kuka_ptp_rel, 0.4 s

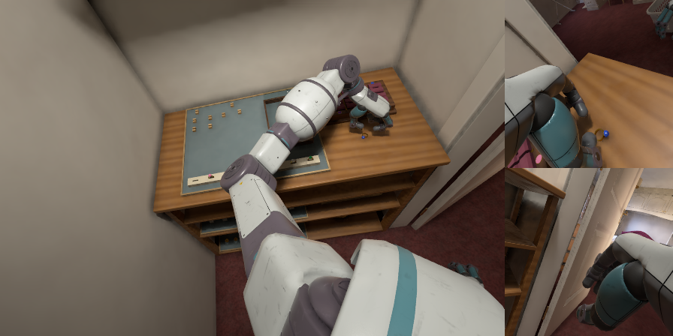R joints 1 28 -43 109 -72 -47 104, 428 -70 623, 56 13 -82, 83 -17 53, 30, tips 21 33 154, 30 83 155, 6 83 154. L joints 55 42 -27 81 83 -82 -64, 725 324 837, 0 -1 -100, -22 98 -1, 16, tips 24 -33 134, 26 -83 135, 9 -54 93. Torso joints 493. Base. Camera 61 249 1604, 38 40 -83, 51 -84 -18

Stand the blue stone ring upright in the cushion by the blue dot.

L: PTP_REL {A1 -6.20, A2 1.20, A3 5.34, A4 4.38, A5 -0.32, A6 8.72, A7 11.85}
L: GRIP(13.5)
L: SET_thumb({thumb_x 0.0, thumb_y -0.2, thumb_z -0.1})
L: SET_index({index_x 0.1, index_y 1.8, index_z -0.5})
L: SET_middle({middle_x -0.6, middle_y 0.0, middle_z -1.2})
